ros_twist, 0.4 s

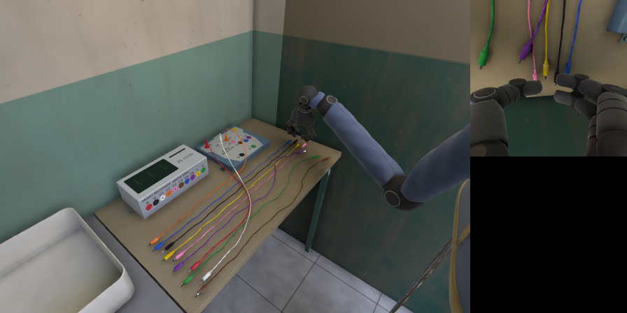R 712 -620 65, 14 -25 -96, 98 -10 17, 19, tips 0 -22 158, 15 20 160, -15 20 160. Base. Camera 309 452 778, 48 -64 -60, -81 -59 -2

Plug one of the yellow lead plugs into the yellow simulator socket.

twist: {linear: {x: 0.013, y: 0.021, z: -0.113}, angular: {x: 0.34, y: 0.25, z: 0.04}}
gripper: {position: 0.020}
thumb: {thumb_x: 0.000, thumb_y: 0.000, thumb_z: 0.000}
index: {index_x: 0.000, index_y: 0.000, index_z: 0.000}
middle: {middle_x: 0.000, middle_y: 0.000, middle_z: 0.000}
cmd_vel: {linear: {x: 0.000, y: 0.000}, angular: {z: 0.000}}
